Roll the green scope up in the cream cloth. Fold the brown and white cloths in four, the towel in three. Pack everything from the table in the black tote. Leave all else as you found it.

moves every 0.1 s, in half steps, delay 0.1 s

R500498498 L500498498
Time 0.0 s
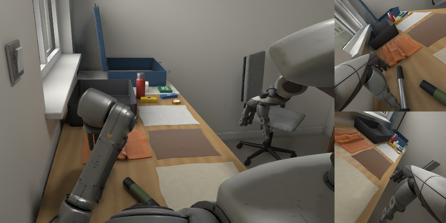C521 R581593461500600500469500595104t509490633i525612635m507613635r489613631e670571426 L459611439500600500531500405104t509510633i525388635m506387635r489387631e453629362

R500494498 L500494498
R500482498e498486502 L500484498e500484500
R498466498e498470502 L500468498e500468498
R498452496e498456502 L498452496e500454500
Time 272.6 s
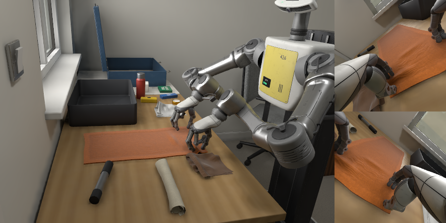C521 R528634551498600500404498474041t514522634i525579635m506578635r489544572e546597645 L542634502497600499596503527027t515470634i526426635m507427635r489456569e596587425

Rt500497500i501499501
Rt499496500i501501501m500501500 L502502500t500502500m500501500r500500501
R504496500m500502500 L502494500i500499500m501500500
R502486500500500498500i500502500m500503500 L502484500t499503500m500499500r500500501
R496474500t499494500i500504499m500504500 L498472498t499506500i500495500m500495500r500500501
R490466499t500499500i500502499m500502500 L490466497t500503500i500498500m500498500
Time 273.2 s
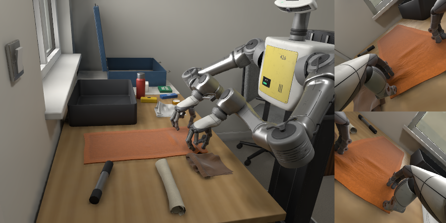C521 R529633551499600500404499473045t513519634i526580636m506580635r489544572e545597645 L542632502498600499596502527030t515472634i526426635m507426635r489456570e595586425

R480470496t500499500i500504500m500504500 L479470494t499504500i500496500m500496500
R471478493m500502500 L471476493t500502500i500498500m500498500
R465484490t499497500i500505500m500505500 L465484490500502498500t499505500i500495500m500495500e488474497
R463486490t500499500i500501500m500501500e484478494 L461486488t500502500i500499500m500498500e488474497
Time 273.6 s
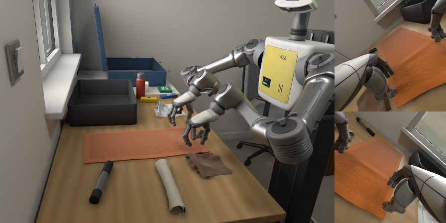C521 R524627550500600500404500473051t513517634i526584636m506584635r489544572e543594644 L538627501498600499596502527039t514477634i526421635m507422635r489456571e593582424

R461492490t499497500i500504500m500504500 L461492488500500500500t499504500i500496500m500496500e492482499
R461496488t500499500i500501500m500501500 L463494488t500502500i500499500m500498500e494488501
R463500488t499496500i500504500m500504500 L463498490t499505500i500495500m500495500e492490503
R463502488t500499500i500501500m500501500 L461502488t500501500i500499500m500499500
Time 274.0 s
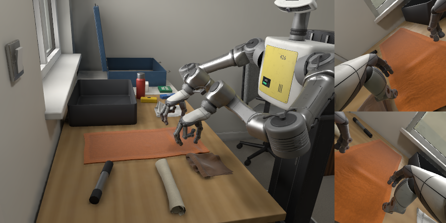C521 R516626548500600500404500473057t513514634i526588636m507588635r489544572e540590643 L530625499499600499596501526047t513481634i526418635m507417635r489456571e591578424

R461504490t499496500i500504500m500504500 L461506488t499504500i500496500m500496500
R463508490t500499500i500501500m500501500 L463508488t500501500i500499500m500499500
R465512490t499496500i500504500m500503500 L467512489t499504500i500495500m500496500
R469518491 L471518491t499507500i500493500m500493500
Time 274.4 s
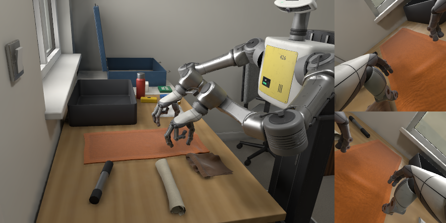C521 R507627545500600500404500473064t512511634i526591636m507591635r489544572e538589640 L520627496499600499596501526054t513484634i526414635m507414635r489456571e590577425

R482522494m500502500 L482522494t499507500i500493500
R496526498 L494526499
R502522500 L502522502
R502514500 L502516500
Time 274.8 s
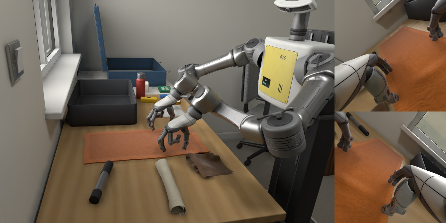C521 R503631544500600500404500473069t512508634i526594636m507593635r489544572e539591639 L517631495499600499596501526068t512491634i526407635m507407635r489456571e590579426

R502506500
R502502500
L502500500
hold
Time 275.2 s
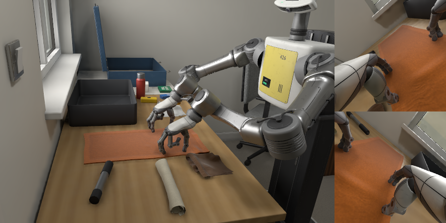C521 R504633544499600500404499474069t512508634i526594636m507593635r489544572e540592639 L517633495499600500596501526068t512491634i526407635m507407635r489456571e590581426

Ri499500499
L502498500
hold
Rm501501500 Lm499499500
hold
Ri500500501
hold
Ri500499501
Rt500500499 L502500498
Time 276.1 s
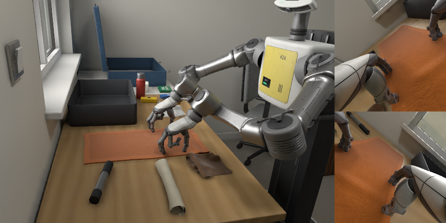C521 R504634544499600500404499474069t512508634i525594636m507593635r489544572e540592639 L517633495499600500596502526069t512492634i526406635m506406635r489456571e590581426

R502504500m500501501 L502502498
L502504500m501500500
R502504500m499501501
Ri501500499 L500504500
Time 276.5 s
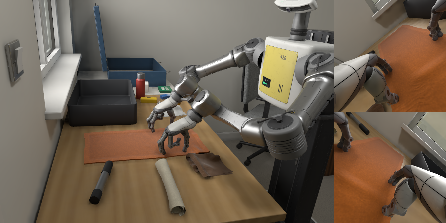C521 R504634544499600500404499474069t512508633i525593636m507593636r489544572e540592639 L517634495498600499596502526069t512492634i526406635m507406635r489456571e591581426

R500506500500500498500 L500506500
Lt500500501
R502506502t500500501
Rt500501501m500502500
L502506500
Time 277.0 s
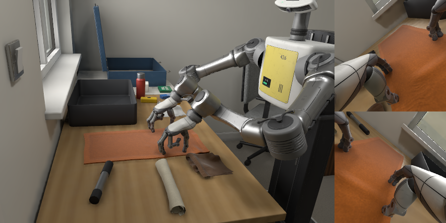C521 R504634544499600500404499473069t512508634i526593635m507593635r489544572e540592639 L517634495498600499596502526069t512492634i526407635m507407635r489456571e591581426

R502508500 Lt500498500i500502500m500502500
Ri499499501 Lt500493500i500504500m500504500r500500498
R500506500t500502500i499498500m500499500 L502504500t501484499i499508500m500508499r500500497
Rt500508500i499495500m500496500r500500498 L500504500t502474496i499513499m499513498r500500497
R498506500t501517499i499491500m500492500r500500497 Lt502474496i499515499m499514498r500500497
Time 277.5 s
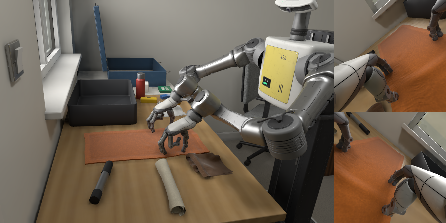C521 R503634544499600500404499473068t512509634i525593635m507593635r489544571e540592639 L517634495499600500596501526055t513483634i525412635m507413634r489456569e591581426

Rt502527497i499486500m500487499r500500497 L498506500t500486497i500512499m500511499r500500497
R500506502t502528495i499484499m500485498r500500497 Lt499497499i500506499m500505500
R500506502t501516496i500487498m500489498r500500497 L500504500t497509502i500497500m500496501r500500502
Rt499504499i500493499m500495499 Lt497514503i500495501m500494502r500500505
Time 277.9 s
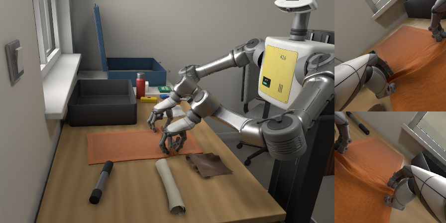C521 R503634543499600500404499473026t517536631i525579635m507578633r489544567e540592639 L516634494498600499596502526025t516465631i525424634m506425633r489456566e591581426

R500504500t497491502i500502500m500503501r500500501 L500502500t497518502i501490501m500490502r500500505
Rt497484503i500506501m500506502r500500504 Lt498512502i501495501m501496502
R498504500t497482503i501509501m500508502r500500505 L498504500t498511501i501495501m501495501
Ri501506501m500504502 L498506500t499505501i500499501m500498501
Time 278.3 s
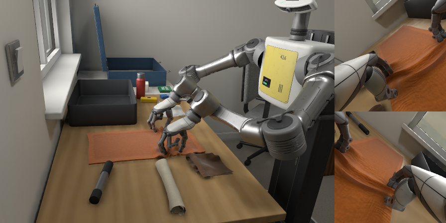C521 R502634543499600500404499473035t515528632i525578634m507579634r489544569e540592639 L516634494498600499596502526047t513481634i526417635m507418635r489456571e590581426

R498504500t498490502i501505501m500504502 L498506500m500498501
R498506500t499494501i501502501m500501502 L498506500t500499500
R498508500t499496501 Lt501490499i500504499m500504499r500500499
R498508500t500502500i500497500m500498500 L498506498t502479496i499509498m500508498r500500497
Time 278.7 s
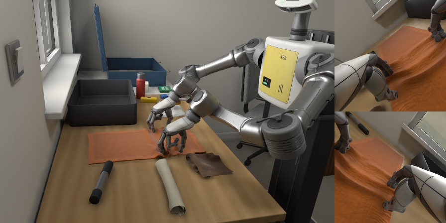C521 R502634543499600500404499473047t513519634i526582635m507581635r489544571e539592638 L515634494498600499596502526050t513483634i526417636m507417635r489456571e590581426

Rt501507500 Lt503470493i499514497m499513496
R498508500t502519497i499493499m500493498r500500497 L498504500t502475493i499513498m499512497r500500497
R498506502t503529493i499488498m500489497 L498504500t500485496i499510499m500509499r500500497
Rt503528491i499486497m500487496r500500497 Lt499495499r500500497
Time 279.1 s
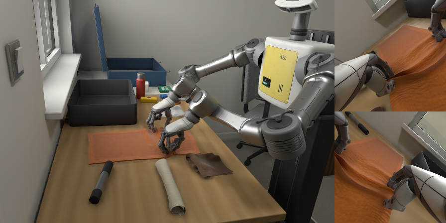C521 R501634543500600500404500473023t516535632i525575634m507573633r489544569e539592638 L514634494498600500596502526008t518455629i525431634m506431632r489456567e590581427

R500504502t501518495i499489498m500490498r500500497 L500504500t498500501i500504500m500503500r500500497
R500504500t499509498i499492499m500493499r500500497 L500506500t498501501i500503500m500502500r500500499
R498504500t499504500r500500497 L500506500t498506502i500499500m500499501r500500502
R498506500t499503499m500495499r500501497 L500506500t498511503i501497501m500497502r500500506
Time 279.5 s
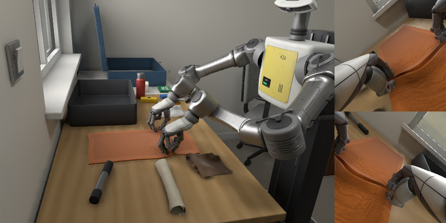C521 R501634543499600500404499473006t518545630i525568634m507567633r489544566e539592638 L514634494498600500596502526008t518457630i525433634m506432633r489456565e590581427

Rt499500501i500496500m500497501r500501497 L500506500t498513504i501496502r500500506
R500506500t499499501i500498500m500498501r500501497 L498506500t498509503i501496502m500496502
R498506500t498497502m500499501 L498508500t499500501i500499500m500500501r500500501
Rt499501501i500497500m500498500r500501498 Lt500489498i499504499m500506499r500500497
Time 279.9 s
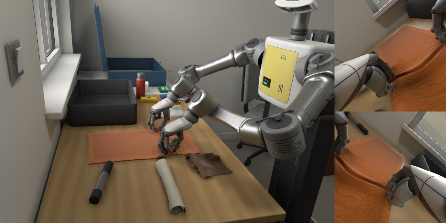C521 R500634543499600500404499474006t518543631i525566634m507565634r489545561e539592638 L513634494498600500596502526017t516464633i525431635m506430634r489456571e590581427

R498508500t499500501i500498500 L500508500t502480493i499509497m500510496
R498508500t500507498i500495499m500495498r500501500 L498508500t502478492i499511497m500511496r500500497
R498508500t500510497i499494498m499494498 L498506500t501481492i499511497m500509496r500500497
R498508500t501517493i499490497m499491496 L498506500t501483493r500500497
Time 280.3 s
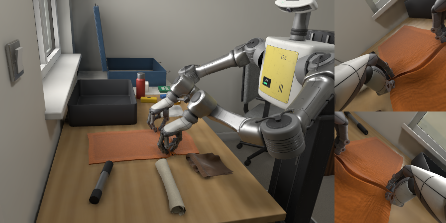C521 R500634542500600500404500474005t517543632i525564634m507563634r489546561e539592637 L513634494498600500596502526005t518456631i525435634m507435633r489456567e590581427

R498506500t501518493 L498508500t501482492m499509497r500500497
R496506500t502520492i498490497m500491496r500500499 L498508500t501481492i498510497m499510497r500499497
Rt502520492i498490497m500490496 L498508500t501481492r500499497
R496508500t502521491i498489496 L496508500t502480492i499511497m500510496r500499497
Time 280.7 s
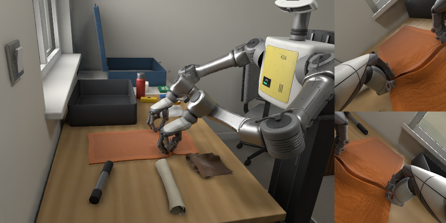C521 R499634542500600500404500473003t518543632i525563634m507562634r489546560e539591637 L512634493498600500596502526004t518456632i525436634m506437634r489455563e589581427

Rt502521491i498488496m499489496 Lt502479492r500499498
Rt502522491m499489495 L498508498t502479491m499510495r500499499
R498506500t502522491 L498508500t502478491i498511496m499511496r500499499
R496508500t502523491i499488496m499489495 L498508500t502478491
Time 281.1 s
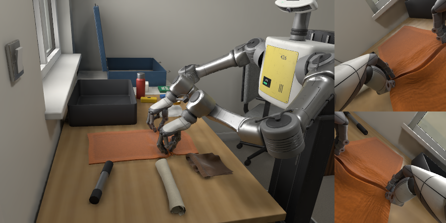C521 R499634542500600500404500473003t517543632i525563635m507561634r489546560e539591637 L512634493498600500596502526003t518456632i526437635m507437634r489454561e589581427

Rt502523490 Lt502478491m499511495
R500506502t502523490i498487495 L500508500t502477491i498512496m499512495
Rt502523490m499488494 L500506500t502477490
Rt502523490 Lt502477490
Rt502523490 Lt502476489i498513495
Rt502523490 Lt502476489m499512494
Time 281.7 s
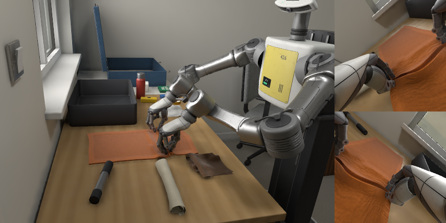C521 R498634542500600500404500473002t517543633i525562635m507561634r489546560e539591637 L511634493498600500596502526003t518456633i525437635m506438635r489454560e589580427

Rt502523490 Lt502476489
Rt502523490 Lt502476489
Rt502523490 Lt502476489
Rt502523490 Lt502476489
R500504500t502523490 L500502500t502476489
R500496502t502523490 L500496500t502476489
R500486502t502523490 L500486500t502476489m500512494
R502474502t502523490 L502474500500500498500t502476489
R504466500t502523490 L502466500t502476489
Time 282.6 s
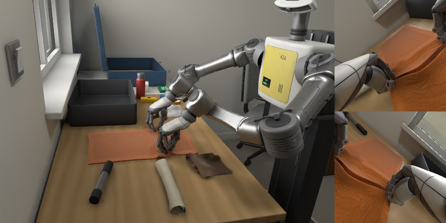C521 R498633542500600500404500473002t518544633i525562635m507561634r489546560e538591637 L511632493499600500596501526002t518456633i525437635m506438635r489454560e589580427

R504462500t502523490 L504462500500500498500t502476489
R502460500500500498500t502523490 L504462500500500498500t502476489
R502462502t502523490m499487494 L504462500t502476489
R504464502502500498500t502523490i498487495 L504462500500500498500t502476489
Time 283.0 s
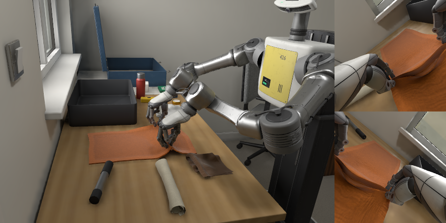C521 R498625542500600500404500473002t518544633i525562635m507561635r489546560e537588637 L512625493500600500596500526002t518456633i525437635m506438634r489454560e588576426

R506462503502500498500t502523490 L506462501500500496500t502476489e492472497
R506460503t502523490 L506462501t502476489e490470499
R506464503500500496500t502523490 L506462503500500496500t502476489
R504464502500500496500t502523489 L504464500t502476489
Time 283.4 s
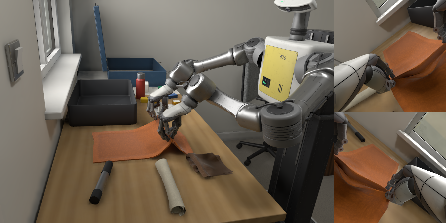C521 R499618543502600501404502473001t518544633i526562635m506561635r489546560e535583636 L512618493502600500596498526002t518456633i525437635m506438634r489454560e587571425

R502462500500500496500t502523489e488474495 L502464500500500496500t502476489
R502462500502500496500t502523489e488474497 L502462498t502476489
R500460500t502523490e489474493 L500460500502500496500t502476489
R500462502502500496500t502523490e490478495 L502462500t502476489
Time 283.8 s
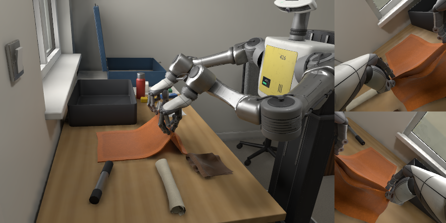C521 R499611543504600501404505473001t518544633i526562635m506561635r489546560e533579636 L513611493504600501596496526002t518456633i525437635m506438634r489454560e585566425

R500462502t502523489e491476493 L500462500500500496500t502476489
R502464502500500496500t502523489 L502462500500500496500t502476489
R502462500500500496500t502523489 L502462500500500496500t502476489
R502464500502500496500t502523489 L502466500500500496500t502476489
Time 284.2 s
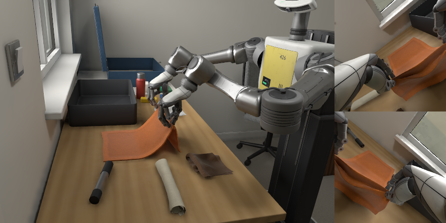C521 R499603543507600502404507473001t518544633i526562635m506561635r489546560e531574635 L512603493507600502596493526002t518456633i525437635m506438634r489454560e584561425

R500468500502500496500t502523489 L502470500500500496500t502476489
R500474500t502523490 L502474500t502476489
R502482502500500498500t502523490 L502480500500500498500t502476489
R502488502t502523489 L500486500t502476489
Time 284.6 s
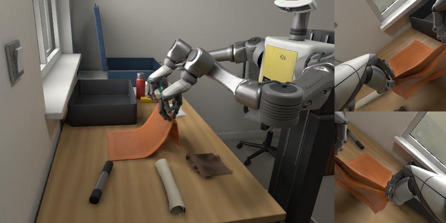C521 R499597543510599503404510473001t518545633i526562635m506561635r489546560e529570633 L513597493510600502596490526002t518456633i525437635m506438634r489454560e583557425

Rt502523489i497486495m500486493 Lt502476489
Rt502523489 Lt502476489
Rt502523490 Lt502476489
Rt502524489 Lt502476489
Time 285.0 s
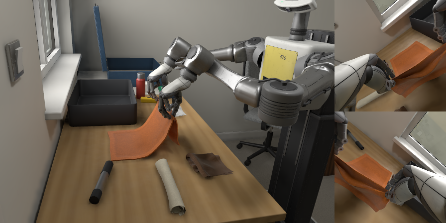C521 R499596543510599503404510473001t518544633i525562635m507561635r489546560e529569633 L512595493510599502596490526002t518456633i525437635m506438634r489454560e583556425

Rt502524489 Lt502476489
Rt502524489 Lt502476489
Rt502524489 Lt502476489
Rt502524489 Lt502476489
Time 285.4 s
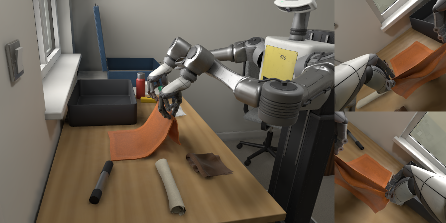C521 R499596543510599503404510473001t518544633i525562635m507561635r489546560e529569633 L512595493510599502596490526002t518456633i525437635m506438634r489454560e583556425

Rt502524489 Lt502476489
Rt502524489 Lt502476489
Rt502524489 Lt502476489
Rt502524489 Lt502476489 B502500500
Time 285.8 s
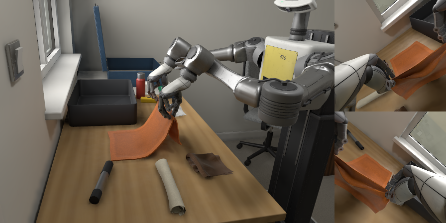C521 R499596543510599503404510473001t518544633i525562635m507561635r489546560e529569633 L512595493510599502596490526002t518456633i525437635m506438634r489454560e583556425

Rt502524489 Lt502476489 B510500500
Rt502524489 Lt502476489 B523500500
Rt502524489 Lt502476489 B534500500
Rt502524489 Lt502476489 B539500500
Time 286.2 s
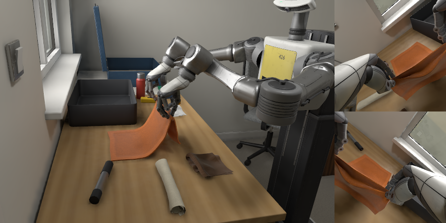C521 R496595542509600503404510473001t518544633i525562635m507561635r489546560e525569632 L509595492510600502596490526002t518456633i525437635m506438634r489454560e579556424

Rt502524489 Lt502476489 B538500501
Rt502524489 Lt502476489 B531500501
Rt502524489 Lt502476489 B519500500
Rt502524489 Lt502476489
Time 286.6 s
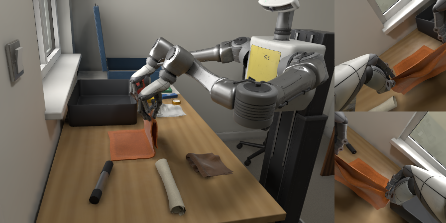C521 R479596537510599503404511473001t518544633i525562635m507561635r489546560e510569628 L493596488511599502596489526002t518456633i525437635m506438634r489454560e564556421

Rt502524489 Lt502476489
Rt502524489 L506496501t502476489
Rt502524489 Lt502476489
Rt502524489 Lt502476489
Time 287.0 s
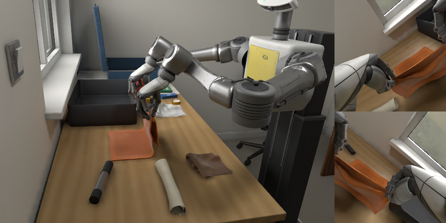C521 R479595538510599503404510473001t518544633i525562635m507561635r489546560e509569628 L493595488510599502596490526002t518456633i525437635m506438634r489454560e563556420

Rt502524489 Lt502476489
Rt502524489 Lt502476489
Rt502524489 Lt502476489
Rt502524489 Lt502476489
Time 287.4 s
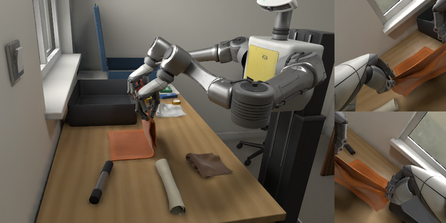C521 R478596537510599503404511473001t518544633i525562635m507561635r489546560e509569628 L492596488510599502596489526002t518456633i525437635m506438634r489454560e563556420

Rt502524489 Lt502476489
Rt502524489 Lt502476489
Rt502524489 Lt502476489
R498498500t502524489 L498498500t502476489
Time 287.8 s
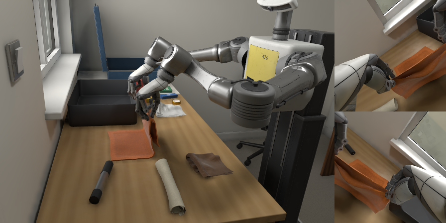C521 R479596537510599503404510473001t518544633i525562635m507561635r489546560e509569628 L492596488510599502596490526002t518456633i525437635m506438634r489454560e563556420

R492498499500500496500t502524489 L492498497500500496500t502476489
R482500496503500494500t502524489 L482502496503500494500t502476489
R474502495503500492500t502524489 L474504495503500492500t502476489
R473506493503500492500t502524489 L473506493503500492500t502476489
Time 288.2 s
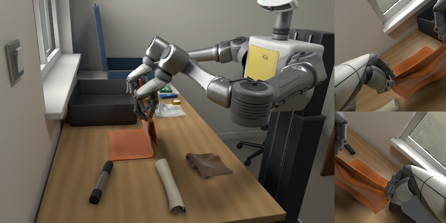C521 R477596537512599504404513473001t518544633i525562635m507561635r489546560e508569627 L490596487512599503596487526002t518456633i525437635m506438634r489454560e562556421

R471508493501500492500t502524489 L471506493503500492500t502476489
R471508493501500492500t502524489 L471508491503500492500t502476489
R468508495503500492500t502524489 L471510493503500492500t502476489
R470510495503502492500t502524489 L471512493503500492500t502476489
